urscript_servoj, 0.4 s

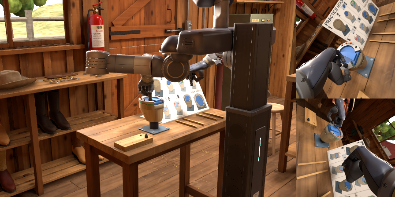R joints 89 47 -61 130 79 -89 -28, 369 -244 1018, 25 0 -97, 63 76 16, 0, tips 21 44 80, 17 48 125, 7 44 74, -10 40 66, -22 39 60. L joints 40 93 -96 120 61 -57 51, 409 39 969, -1 1 -100, -78 62 1, 11, tips 18 -28 106, 17 -66 108, 6 -43 74, -10 -40 66, -21 -39 60. Torso joints 576. Base. Camera -748 1137 1394, 71 -66 -25, -69 -73 -1
servoj([1.5530, 0.8165, -1.0626, 2.2724, 1.3782, -1.5602, -0.4944]) # right
rq_move(255) # right
set_thumb([0.021, 0.044, 0.080]) # right
set_index([0.017, 0.048, 0.125]) # right
set_middle([0.007, 0.044, 0.074]) # right
set_ring([-0.010, 0.040, 0.066]) # right
set_little([-0.022, 0.039, 0.060]) # right
servoj([0.6973, 1.6223, -1.6822, 2.0937, 1.0719, -0.9981, 0.8933]) # left
rq_move(225) # left
set_thumb([0.018, -0.028, 0.106]) # left
set_index([0.017, -0.066, 0.108]) # left
set_middle([0.006, -0.043, 0.074]) # left
set_ring([-0.010, -0.040, 0.066]) # left
set_little([-0.021, -0.039, 0.060]) # left
set_torso([0.576])
set_base([0.000, 0.000, 0.0000])

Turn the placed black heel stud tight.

servoj([1.5551, 0.8130, -1.0652, 2.2722, 1.3763, -1.5601, -0.4977]) # right
set_little([-0.022, 0.039, 0.059]) # right
servoj([0.3720, 1.5820, -1.6566, 2.0686, 0.9169, -1.6417, 1.8097]) # left
rq_move(224) # left
set_index([0.018, -0.066, 0.108]) # left
set_base([0.000, 0.000, 0.0001])
